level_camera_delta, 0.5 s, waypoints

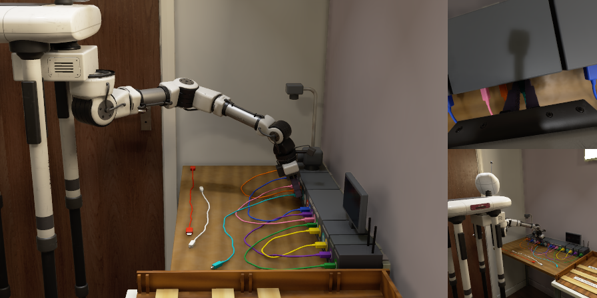R 257 679 1788, 32 95 2, 3 1 -100, 12. Base. Camera 728, 0 28 96, 100 -1 0

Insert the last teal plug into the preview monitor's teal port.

R496487499500501500515
